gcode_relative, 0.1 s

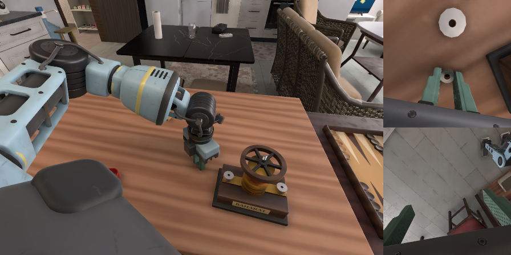R 14 -527 1052, 0 0 -100, 0 100 0, 110. L 478 262 816, 1 0 -100, -30 -96 -1, 20. Base. Head 40 42. Camera 189 53 1288, 57 47 -67, 64 -77 0

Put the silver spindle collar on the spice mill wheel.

T2 G91 G1 X-0.1 Y-0.8 Z13.0 A0.0 B0.0 C0.0 S0.0
